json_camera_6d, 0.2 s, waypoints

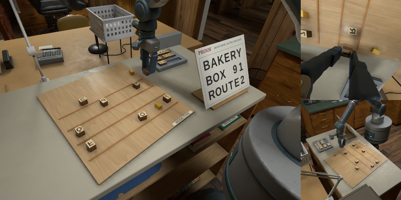R -20 -143 823, -4 76 65, -60 -54 59, 26. Base. Camera 514, 3 -75 -66
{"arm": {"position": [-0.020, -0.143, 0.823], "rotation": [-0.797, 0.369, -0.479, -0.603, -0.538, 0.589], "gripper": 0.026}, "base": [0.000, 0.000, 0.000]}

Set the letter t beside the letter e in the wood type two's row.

{"arm": {"position": [0.017, -0.181, 0.870], "rotation": [-0.817, 0.353, -0.455, -0.575, -0.555, 0.602], "gripper": 0.017}, "base": [0.000, 0.000, 0.000]}
